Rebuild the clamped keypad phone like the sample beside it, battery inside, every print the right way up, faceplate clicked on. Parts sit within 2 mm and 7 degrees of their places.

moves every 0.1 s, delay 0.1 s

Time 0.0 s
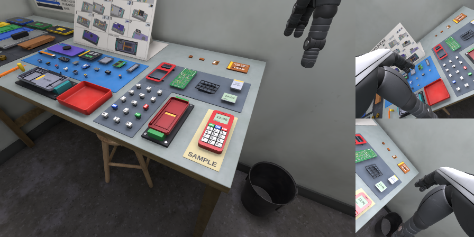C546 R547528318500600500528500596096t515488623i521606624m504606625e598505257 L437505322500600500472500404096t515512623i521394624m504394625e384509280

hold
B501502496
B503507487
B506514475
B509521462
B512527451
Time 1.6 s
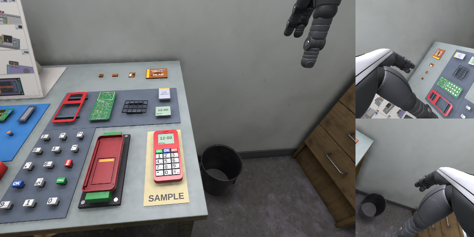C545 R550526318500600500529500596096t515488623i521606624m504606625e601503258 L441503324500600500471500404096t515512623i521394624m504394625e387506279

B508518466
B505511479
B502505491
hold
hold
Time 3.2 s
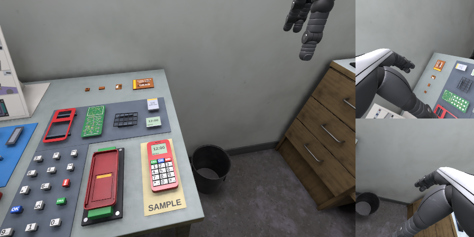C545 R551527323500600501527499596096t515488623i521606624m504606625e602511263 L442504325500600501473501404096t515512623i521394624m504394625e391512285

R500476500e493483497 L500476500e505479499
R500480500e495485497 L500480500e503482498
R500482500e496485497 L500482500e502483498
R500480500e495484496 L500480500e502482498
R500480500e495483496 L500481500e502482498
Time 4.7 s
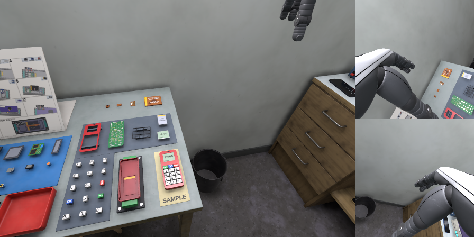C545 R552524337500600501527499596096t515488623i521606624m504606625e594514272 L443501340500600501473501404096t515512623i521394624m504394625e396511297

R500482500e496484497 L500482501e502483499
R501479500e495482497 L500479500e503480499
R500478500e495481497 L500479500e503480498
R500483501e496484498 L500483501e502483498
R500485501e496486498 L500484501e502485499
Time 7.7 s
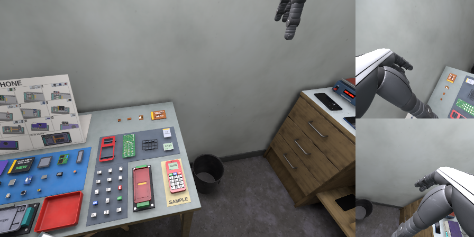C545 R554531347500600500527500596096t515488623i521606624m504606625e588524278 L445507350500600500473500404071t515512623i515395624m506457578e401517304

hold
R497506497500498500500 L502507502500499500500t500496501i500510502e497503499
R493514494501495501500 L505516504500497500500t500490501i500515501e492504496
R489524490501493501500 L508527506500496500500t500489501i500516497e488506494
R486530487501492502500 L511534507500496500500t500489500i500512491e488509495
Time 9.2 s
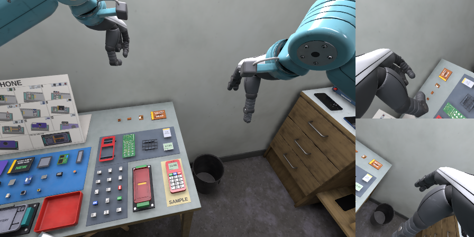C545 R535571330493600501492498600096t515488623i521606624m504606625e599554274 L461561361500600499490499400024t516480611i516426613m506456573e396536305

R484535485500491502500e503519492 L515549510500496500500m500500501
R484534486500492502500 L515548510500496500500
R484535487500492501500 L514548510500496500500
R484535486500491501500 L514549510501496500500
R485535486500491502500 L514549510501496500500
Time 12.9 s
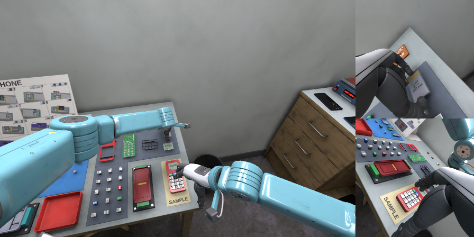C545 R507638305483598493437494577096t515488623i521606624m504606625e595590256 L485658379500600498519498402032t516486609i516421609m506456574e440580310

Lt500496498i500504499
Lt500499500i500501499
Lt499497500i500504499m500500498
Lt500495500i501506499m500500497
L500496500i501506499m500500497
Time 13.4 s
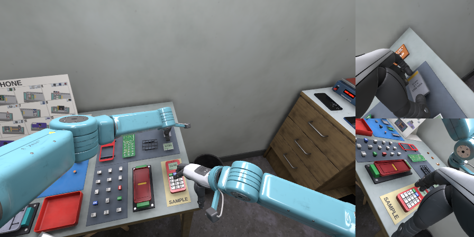C545 R507638305483598493437494577096t515488623i521606624m504606625e595590256 L485658379500600498519498402029t516484608i516422608m506456573e440580310

L499492498m500500497
L497485491m500500497
L495480482m500500497
L492480471m500500497e466492500
L489484462499500500500e464493497
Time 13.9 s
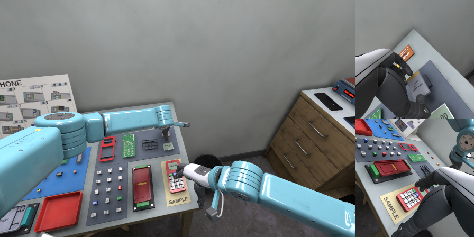C545 R507638305483598493437494577096t515488623i521606624m504606625e595590256 L484651374500600498519498402029t516484608i516422608m506456568e433578310

L488489457498500500500m500500497e465496494
L487494455e469499492
L487497454498500500500m500500497e472500490
L487498455e475501489
L487500455498500500500e478502489
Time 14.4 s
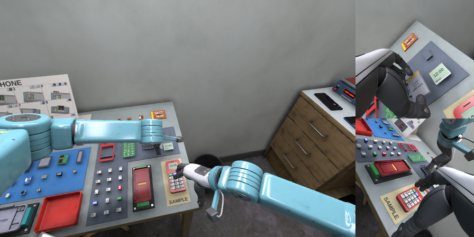C545 R507638305483598493437494577096t515488623i521606624m504606625e595589256 L477646348501600497519497402029t516484608i516422608m506456564e413576306

L487501455m500499499e480503488
L488503455498500500500e482503488
L488504455e484504488
L487506456e485505487
L487507457498500500500e487506487
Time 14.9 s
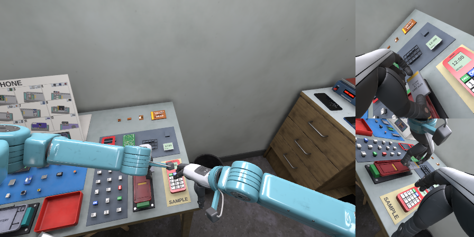C545 R507639305483598493437494577096t515488623i521606624m504606625e595590256 L471647327501600495519495402030t516484608i516422608m506455563e405578301

L490508463
L492509471
L495508482499500500500
L497506492
L499503497499500500500
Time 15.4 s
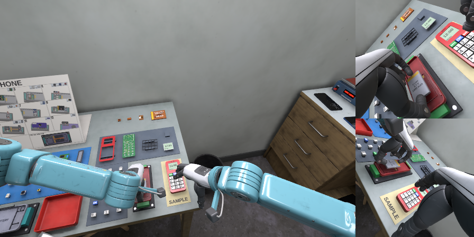C545 R507638305483598493437494577096t515488623i521606624m504606625e595590256 L466651312501600493519493402030t516484608i516422608m506455563e400581295

hold
hold
hold
L501504500501500500500
L502508500502500500500
L502508500502501500500
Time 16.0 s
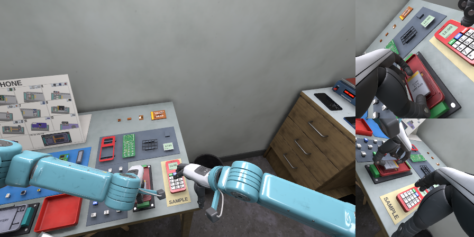C545 R507638305483598493437494577096t515488623i521606624m504606625e595590256 L466653311501600493519493402030t516484608i516422608m506455563e400582295

L501505500
L500503500
L500501501500500499500
L500500501501499498500
L500500500502500497500
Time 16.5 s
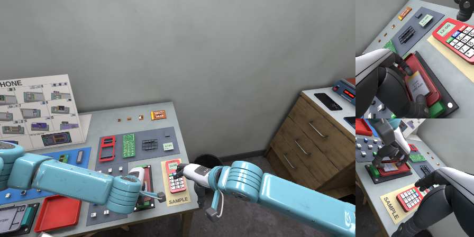C545 R507638305483598493437494577096t515488623i521606624m504606625e595590256 L467655311502600495518495402030t516484608i516423608m506455563e401583294

L500501500502500498500
hold
L500500500
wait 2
Lt500497499i500502499
Lt499500500i500501500
Lt500501502i500499502
Lt500502503i500498504
Lt500502503i500497504
Lt500502502
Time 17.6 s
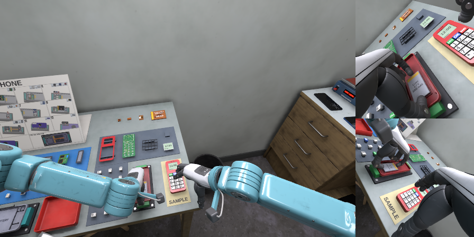C545 R507638305483598493437494577096t515488623i521606624m504606625e595590256 L467655312504600497519496402032t516486610i516421611m506455563e400583293

L500499500t499501502
L500496500t499502502
L499495503501500501500
L498496510504500502500t500501500i499499501m500501503
L497497515505499503500m500501507
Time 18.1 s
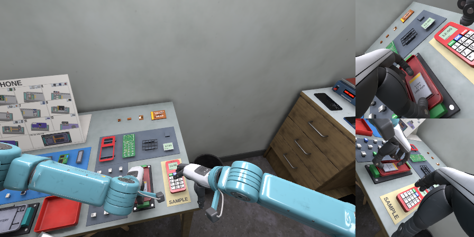C545 R507638305483598493437494577096t515488623i521606624m504606625e595590256 L467653313503600499518498402036t515489613i516419613m506456563e400582293

L497497517506499504500i499499500m500502507e505498506
L498499516505499503500m500500505
L498504513t499492498
L498506511t499489496
Lt500487496
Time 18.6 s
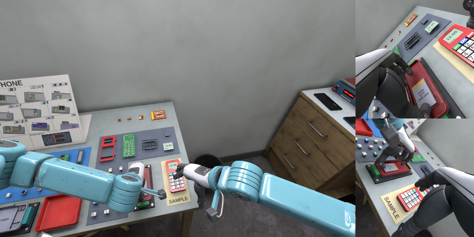C545 R507638305483598494437494577096t515488623i521606624m504606625e595590257 L466653317500600503519503402044t515497614i515419613m506456571e401582296

L497502511503499501500t500486495
L497497512t500485495
L497495512t500484494
L497495513504499500500t499483493
L497496513t499482493
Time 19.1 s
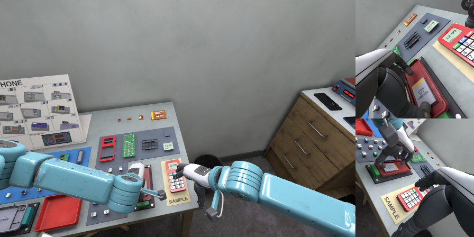C545 R507638305483598494437494577096t515488623i521606624m504606625e595590257 L466652316499600502518502402042t516495614i515419613m506456571e401583295

hold
Lt499483493
Lt499488497i501502496m500500503
Lt499492499i500501500
Lt499490499i500503501m500500501
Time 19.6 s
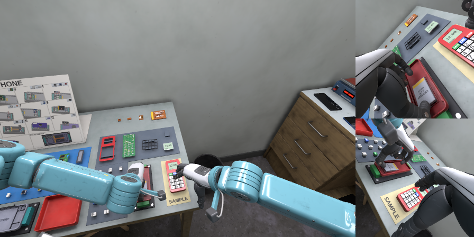C545 R507638305483598494437494577096t515488623i521606624m504606625e595590257 L466652316500600503518503402041t516494613i515420611m506456573e401582295

Lt500486498i501505501m500500497
Lt500484497i501506500
Lm500500497
Lm500500497
Lm500500497
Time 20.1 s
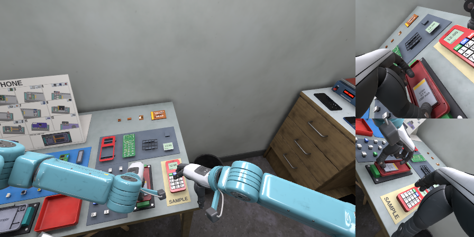C545 R507638305483598494437494577096t515488623i521606624m504606625e595590257 L466652316500600503518503402040t516496615i516426612m506456570e401582295

Lm500500497
Lm500500497
Lm500500497
Lm500500497
Lm500499498
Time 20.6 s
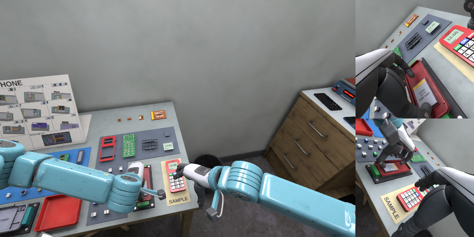C545 R507638305483598494437494577096t515488623i521606624m504606625e595590257 L466652316500600503518503402040t516496615i516426612m506456565e401582295

Lm500499498
hold
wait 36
L498495512
L497492514
L493487522
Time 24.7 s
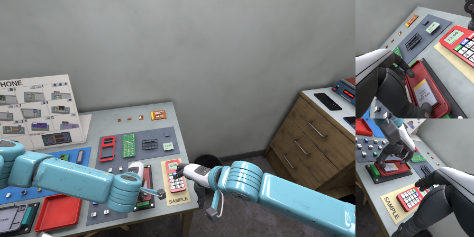C545 R507638305483598494437494577096t515488623i521606624m504606625e595590257 L466651316500600503518503402041t516497615i516426612m506455563e401582295

L489485532
L482488546502499501500
R499502503 L475494558502498501500t498480497i500498500e487477504
L470503566t497477497i500497500m500500502e489481503
R499502505 L500506500499500500500t496474497
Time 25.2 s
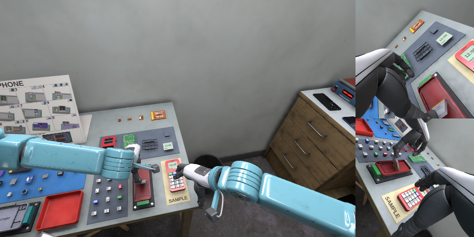C545 R507636307483598494438494578096t515488623i521606624m504606625e594588259 L462639334502600500518499402050t520506615i516425612m506455563e395572301

Lt498491498i500497501m500501505
Lt499502500i499495502m500500506
Lt499504501i499494502m500500506
Lm500500506
Lt500502500m500501505
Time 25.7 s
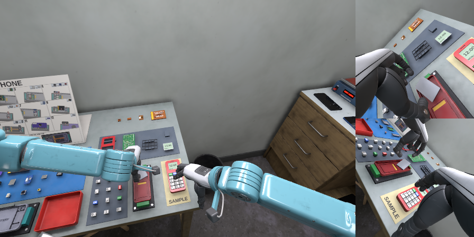C545 R507638305483598493437494577096t515488623i521606624m504606625e595590257 L463644327502600498518498402036t515488613i515418615m506456570e396574297

hold
Lm500500501
hold
hold
hold
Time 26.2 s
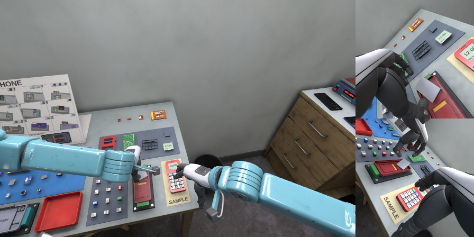C545 R507638305483598493437494577096t515488623i521606624m504606625e595589256 L463644326502600498517498402037t515489613i515417615m506456574e396574296

Le498510491
Le497519483
Le497523479
L500500500e498523479
Le500524478
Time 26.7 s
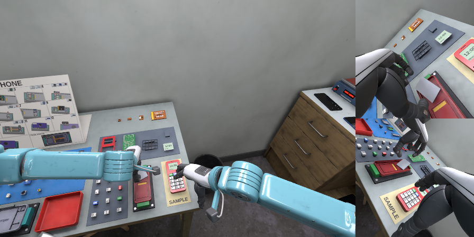C545 R508637307483598493437494577096t515488623i521606624m504606625e597588258 L465642328502600498518498402038t515489613i515417615m506456574e397579293

Le502524477
Le504525475
Le506525474
Le509525473
Le512525471
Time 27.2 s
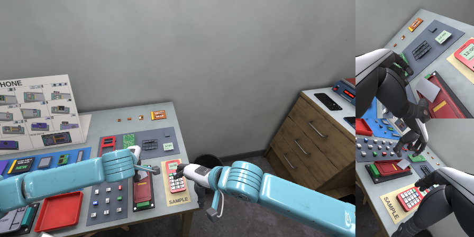C545 R507639305483598493437494577096t515488623i521606624m504606625e595590256 L463644326502600498517498402038t515489613i515417615m506456574e397593279

Le515525470
Le518525469
Le522524468
Le526523468
Le524518474
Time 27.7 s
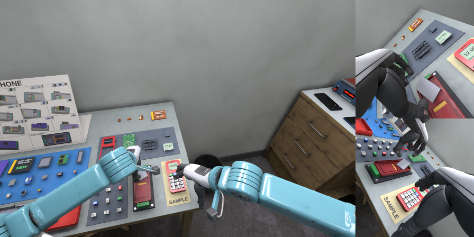C545 R508637307483598493437494577096t515488623i521606624m504606625e597588258 L465642328502600498518498402038t515489613i515417615m506456574e410607261

hold
hold
hold
hold
L499500502501505497500t500499499i500501498
L497501503502511494500t501495494i501505493
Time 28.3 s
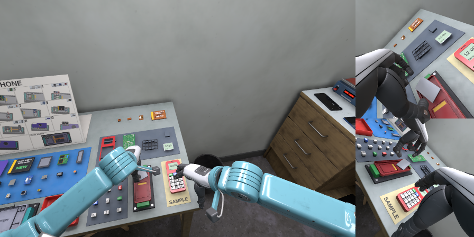C545 R508637307483598493437494577096t515488623i521606624m504606625e597588258 L465642328502600498518498402038t515489613i515417615m506456574e413609258

L496501503502515492500t501495494
L496502504501516491500t501496495i501504496
L496502504500517490500t500496498i500504499
L496503504500517490500i500502499
L496503504499517490500i500502500
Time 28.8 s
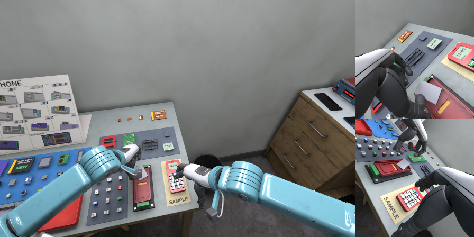C545 R508637307483598493437494577096t515488623i521606624m504606625e597588258 L463643330515599498492499400028t516483607i516424608m506456574e400602257

L496503504499518490500i500502500
L497502505498518490500t501497499i501504499m500500498
L497503505497517490500t501500500i500499500m500500501
L497503505496517490500i500499500m500500501
L496503505496517490500m500500501
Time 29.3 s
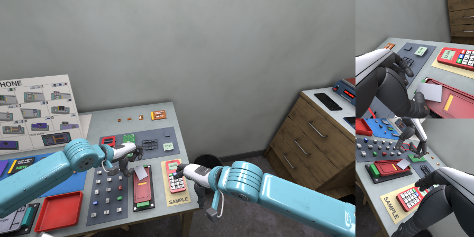C545 R508637307483598493437494577096t515488623i521606624m504606625e597588258 L462645332530595488461501408023t516480606i517427607m506456573e388590264

L496503505496517490500
L497503505495517491500
L499503505494517491500
L500503504494518492500
L499504504494518492500
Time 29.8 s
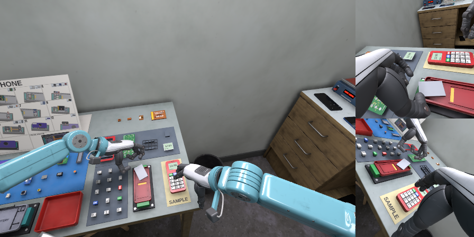C545 R508637307483598493437494577096t515488623i521606624m504606625e597588258 L460646334539586467433502426025t517481606i517426607m506456575e390587275

L499504504493517493500
L500504504493515494500
L500504503495513495500
L500503501497508497500
hold
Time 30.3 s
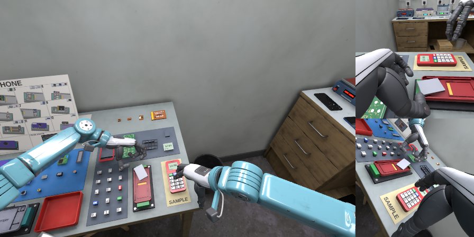C545 R508637307483598493437494577096t515488623i521606624m504606625e597588258 L460648335537578449416504445025t517481606i517426607m506456574e401591284

hold
hold
hold
L501503498
L503506496
L505507495
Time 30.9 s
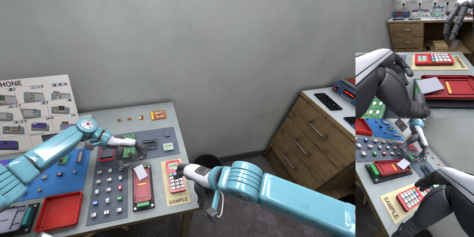C545 R508637307483598493437494577096t515488623i521606624m504606625e597588258 L460648335537577448415504447025t517481606i517426607m506456574e402591285

L505507496500500499500
L504506497
L503506497
L502506497
L502505497
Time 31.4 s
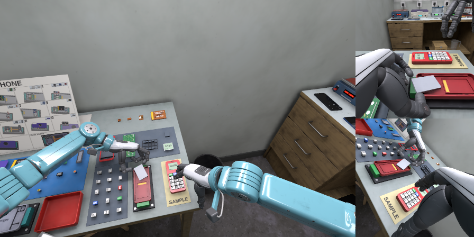C545 R508637307483598493437494577096t515488623i521606624m504606625e597588258 L462652333537577448415505447025t517481606i517426607m506456574e404594284

hold
hold
hold
Lt500495500i500505500
hold
Lt499500500i501505500
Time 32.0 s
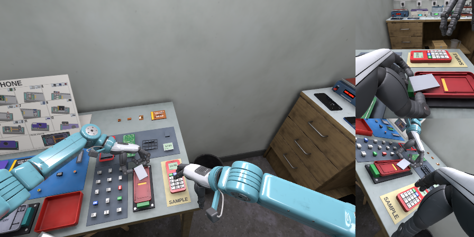C545 R508637307483598493437494577096t515488623i521606624m504606625e597588258 L463653332537577447415505447022t517480607i517429607m506456574e404594284

Li500505500
hold
Li501505501
Lt500499500i500501500
Lt500497499i500502499m500500499
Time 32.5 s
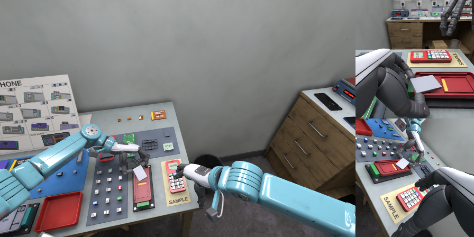C545 R508637307483598493437494577096t515488623i521606624m504606625e597588258 L463653332537577448415505447021t516481607i517434608m506457574e404594284

Lt501494499i501503498m500500497
Li501505498
L501500500m500500497
Lt500496498m500500497
L502499500m500500497
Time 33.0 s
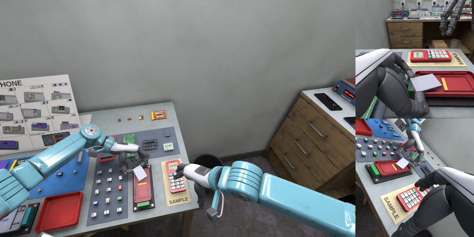C545 R508637307483598493437494577096t515488623i521606624m504606625e597588258 L462653332537577447415505447018t517478607i518434608m506456571e404594284

L502498500m500500497
L502496500
L502494500m500500497
L502494500
Lm500500497
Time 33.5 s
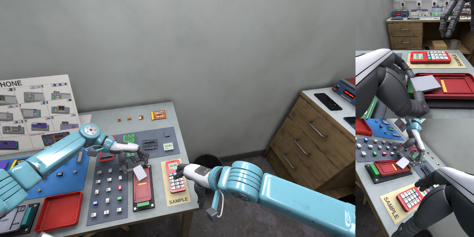C545 R508637307483598493437494577096t515488623i521606624m504606625e597588258 L463651332537576447415505447017t517477607i517433608m506456566e403593283

L500499501
hold
Lm500499498
L500499500
L501497499504502502500
L501494499509503505500
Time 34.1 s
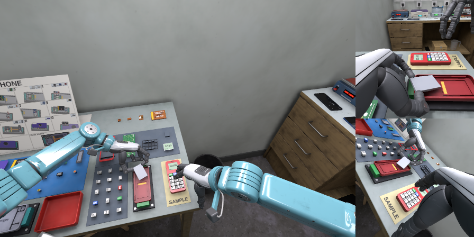C545 R508637307483598493437494577096t515488623i521606624m504606625e597588258 L463651332537577447415505447018t517477607i517433608m506455563e403593284

L502493499512504508500
L502493499514505509500
L503493498515505509500
L503493498515505509500
L503493497515505508500
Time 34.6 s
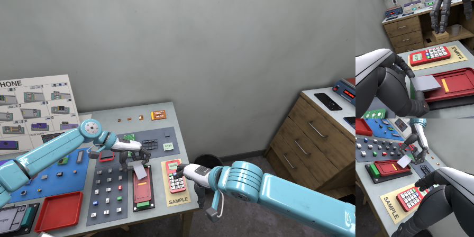C545 R508637307483598493437494577096t515488623i521606624m504606625e597588258 L463648332522590463411504455018t517477607i517433608m506455562e396590281

L503494497515505508500
L503495496515505507500
L503495496516505507500
L502496495516505507500
L502496495516505507500
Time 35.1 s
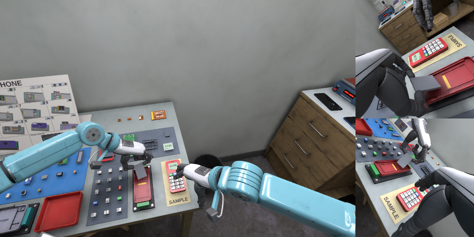C545 R508637307483598493437494577096t515488623i521606624m504606625e597588258 L464645331506599489407502464018t517477607i517433608m506455562e391586279

L503497495516505506500
L503497495516505506500
L502498494516505506500
L502498493516505506500
L502499493517505505500
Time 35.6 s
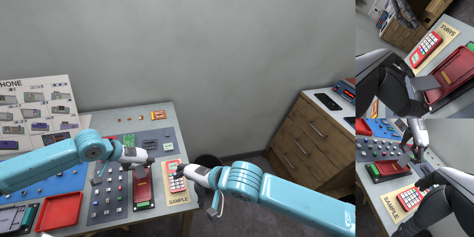C545 R508637307483598493437494577096t515488623i521606624m504606625e597588258 L465644329494597521403500474018t517477607i517433608m506455562e387585273

L502499493517506505500
L502500493517506505500
L502500493516505504500
L502500494515504503500
L501501495513503503500
